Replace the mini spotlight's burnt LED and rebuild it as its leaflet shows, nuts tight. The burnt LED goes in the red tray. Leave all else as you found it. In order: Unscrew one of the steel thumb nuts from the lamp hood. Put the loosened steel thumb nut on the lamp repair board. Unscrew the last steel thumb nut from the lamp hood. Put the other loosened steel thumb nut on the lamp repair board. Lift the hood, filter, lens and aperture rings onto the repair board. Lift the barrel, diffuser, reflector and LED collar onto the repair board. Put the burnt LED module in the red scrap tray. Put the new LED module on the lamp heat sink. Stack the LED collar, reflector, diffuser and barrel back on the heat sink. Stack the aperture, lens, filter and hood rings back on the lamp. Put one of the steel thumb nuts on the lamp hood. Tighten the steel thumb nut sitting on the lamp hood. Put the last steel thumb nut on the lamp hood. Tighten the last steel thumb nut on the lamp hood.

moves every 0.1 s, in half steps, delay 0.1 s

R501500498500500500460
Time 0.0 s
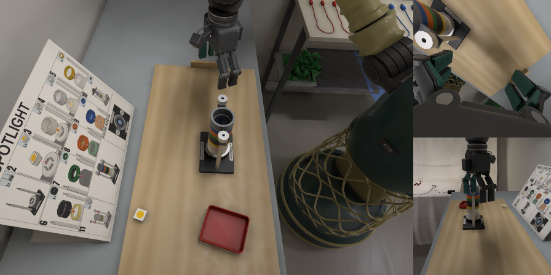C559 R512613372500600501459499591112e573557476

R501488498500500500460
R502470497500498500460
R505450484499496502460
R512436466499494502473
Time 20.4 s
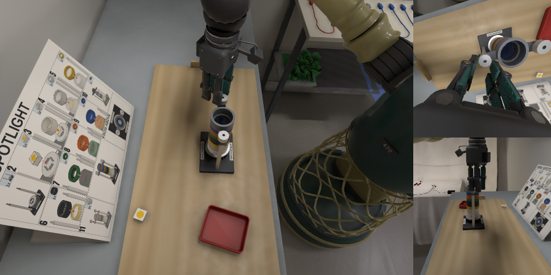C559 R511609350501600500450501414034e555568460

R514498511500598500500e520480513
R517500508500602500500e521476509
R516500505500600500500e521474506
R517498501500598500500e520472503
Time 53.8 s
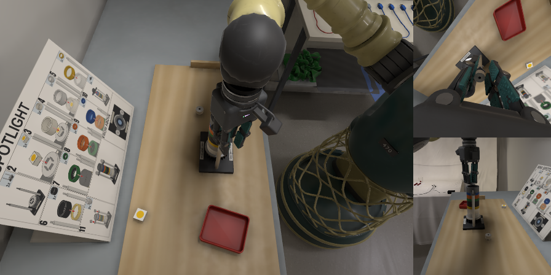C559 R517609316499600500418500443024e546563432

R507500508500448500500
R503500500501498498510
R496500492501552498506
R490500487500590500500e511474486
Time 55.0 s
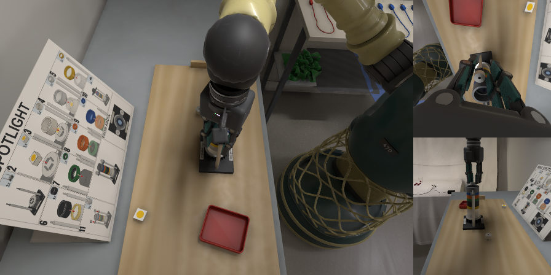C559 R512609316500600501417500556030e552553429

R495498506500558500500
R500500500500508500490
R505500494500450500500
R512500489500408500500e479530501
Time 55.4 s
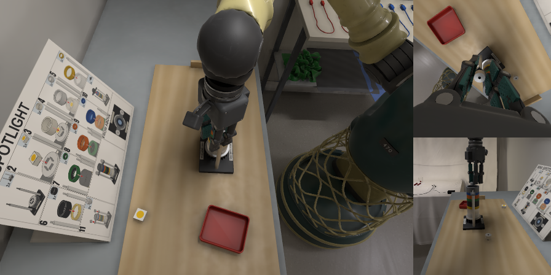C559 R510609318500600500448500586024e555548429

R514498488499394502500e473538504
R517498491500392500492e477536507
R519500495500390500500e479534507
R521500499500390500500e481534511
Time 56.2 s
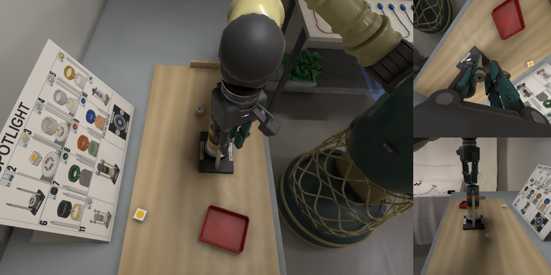C559 R517608316499600500416499446024e546563432

R508498509501440498500
hold
hold
hold
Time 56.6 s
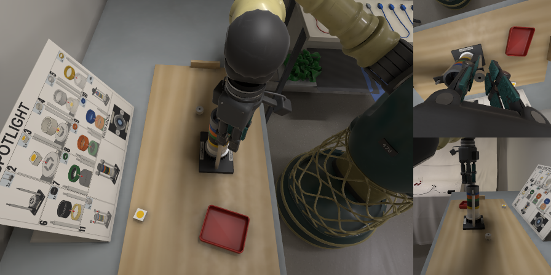C559 R518608318500600500450500414024e545567434

R498500493501544498510
R492500488501590498506e510472485
R489500488501606498500e512470484
R483500492500610500500e515468484
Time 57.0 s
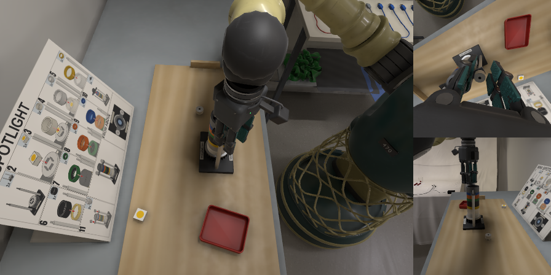C559 R518608316500600500424500434033e546564433

R481498495500610500500e517468488
R483498496500608500500e517468488
R483500502500610500500e519468492
R484500507500610500500e521468496
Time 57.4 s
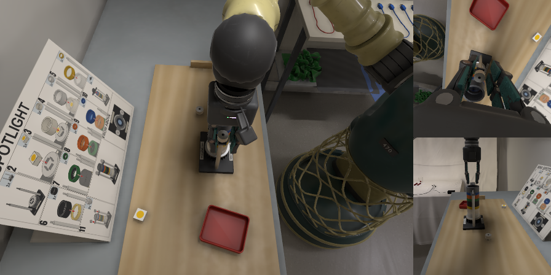C559 R514608315500600500401500512030e549557430

R484498510500608500500e522466498
R488498511500604500497e522468498
R494500508500568500500
R498500503500520500489
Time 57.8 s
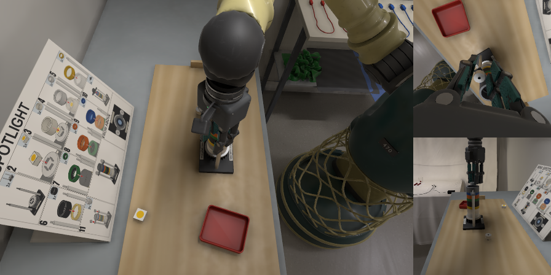C559 R510609317500600500441500581027e554550429

R504500495500460500500
R510500488500414500500e480526499
R514500488500394500500e475536503
R517498491500390500500e476536504
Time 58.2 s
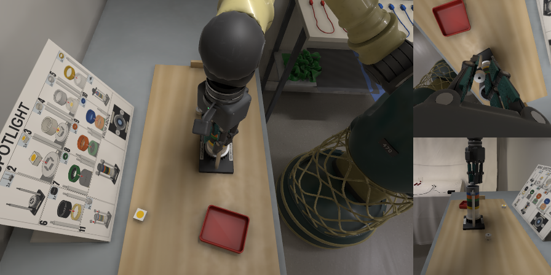C559 R511609316500600500426500567024e553551429

R519498495499390502504e478534508
R520500498500390500500e481534511
R520500503500390500500e483534512
R518500507500392500500e483534515
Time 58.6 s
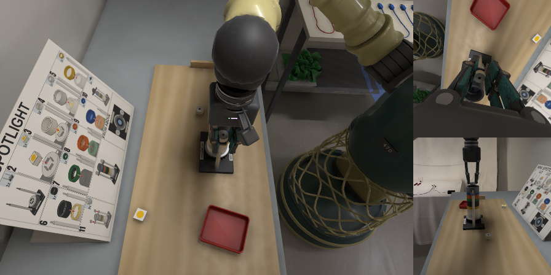C559 R515609315499600501401499489024e548559430

R517498511498394499500e483532515
R516500512501398498507e486532514
R510500510501432498500
R505500504501476498510
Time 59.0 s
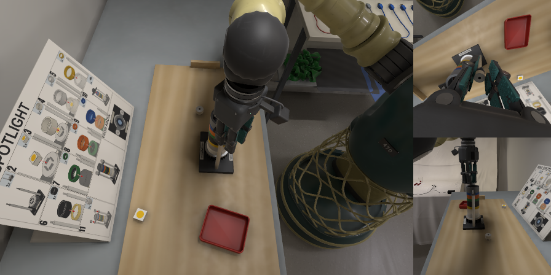C559 R518609317499600500440499420024e545566434

R498500496501532498506
R492500488501578498500e508476486
R488498486500602500500e512472484
R485498490500608500500e514468486
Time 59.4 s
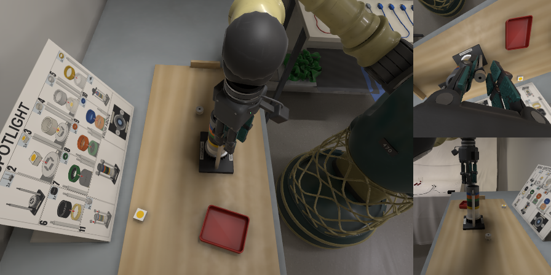C559 R518609317500600500427500432030e546564433

R483498496500610500500e517468488
R481500498500610500500e519466489
R482500501500610500500e519468492
R483498505500610500500e519468495
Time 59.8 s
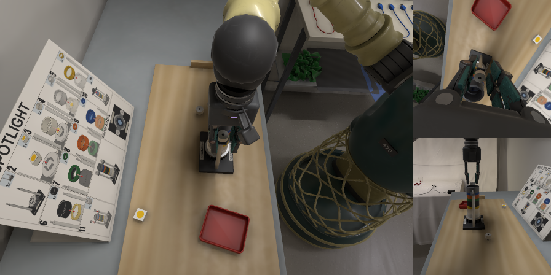C559 R514609315500600500400500508030e549557430

R485498509500608500500e522468498
R488498511500606500497e524466499
R493498509500576500500e517476501
hold
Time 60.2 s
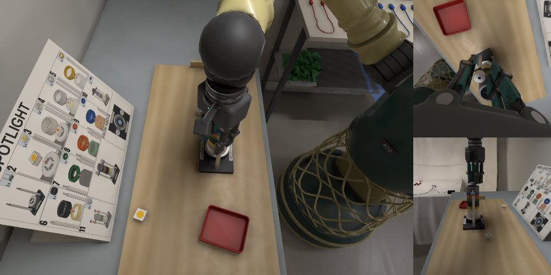C559 R510609317500600500439500579030e554550429

R502502497500474500490
R509500489500422500500e482524501
R514500488500396500500e476534501
R517500491500390500500e476536504
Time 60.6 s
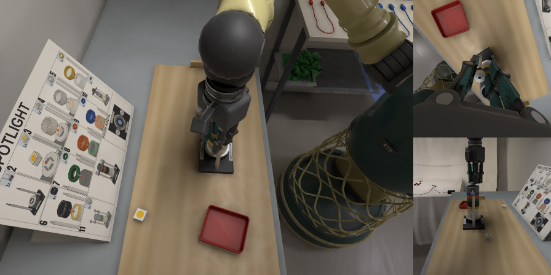C559 R511608317500600501428500570024e553551429

R519500492500390500500e479536507
R520500498500390500504e480534509
R520500501498390499500e482534513
R519500505498390499500e483534515
